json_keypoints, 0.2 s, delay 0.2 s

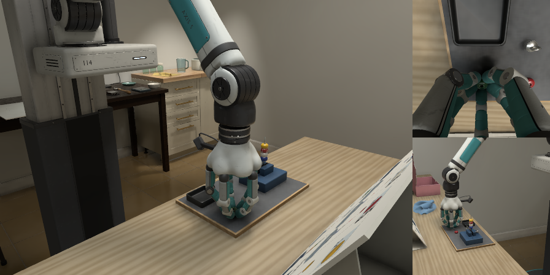R 670 -58 25, 0 0 -100, 87 50 0, 14, tips 0 -14 147, 15 -5 146, 10 13 147, -9 13 147, -13 -4 148. Camera 976 -510 368, -60 73 -33, 77 64 -2
{"arm": {"points": [669.5, -57.8, 144.8, 654.8, -66.6, 24.8, 684.5, -49.6, 24.8], "thumb": [0.0, -14.1, 147.0], "index": [15.0, -4.8, 146.4], "middle": [9.5, 12.8, 147.1], "ring": [-8.7, 12.6, 146.6], "little": [-12.9, -4.0, 147.6]}}

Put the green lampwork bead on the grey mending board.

{"arm": {"points": [669.5, -57.7, 144.6, 653.6, -67.2, 24.6, 685.7, -48.8, 24.6], "thumb": [0.0, -15.1, 147.0], "index": [16.0, -4.8, 146.4], "middle": [10.2, 14.5, 147.4], "ring": [-10.0, 13.8, 146.6], "little": [-13.9, -4.0, 147.6]}}
